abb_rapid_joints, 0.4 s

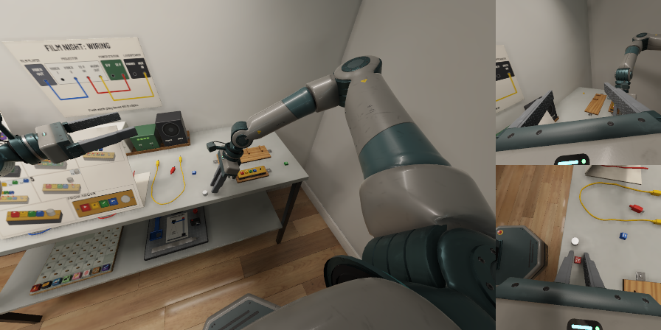R joints 105 39 -125 114 -82 35 -13, 568 -103 18, 9 45 -89, 98 -18 0, 24. L joints 49 37 -26 105 -78 51 -30, 680 101 299, 35 -93 -7, -93 -36 3, 128. Torso joints 617. Camera 130 -36 547, 65 -32 -69, -44 -90 0
T_ROB_R: MoveAbsJ [105.4,39.3,-125.3,113.8,-82.4,34.9,-13.4], vmax, fine, tool0;
T_ROB_R: g_MoveTo 24.0;
T_ROB_L: MoveAbsJ [48.6,37.4,-25.6,104.6,-77.7,51.2,-29.7], vmax, fine, tool0;
T_ROB_L: g_MoveTo 128.0;
Set_torso [617.1];

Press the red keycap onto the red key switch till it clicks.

T_ROB_R: MoveAbsJ [105.6,39.4,-125.0,113.8,-81.8,35.3,-13.7], vmax, fine, tool0;
T_ROB_R: g_MoveTo 0.0;
